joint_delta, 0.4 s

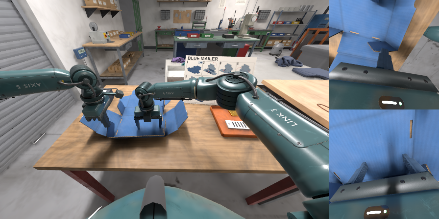R joints 93 0 -107 67 -81 75 66, 498 46 15, 1 0 -100, 0 -100 0, 99. L joints 109 48 -110 106 -79 81 -35, 445 216 101, 0 0 -100, -100 -1 0, 0. Torso joints 309. Base. Head -4 40. Camera 112 -6 447, 77 -5 -64, -7 -100 0

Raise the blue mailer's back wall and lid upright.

R493499496498498497494501 L491446519379496508438500 T499 B500500500
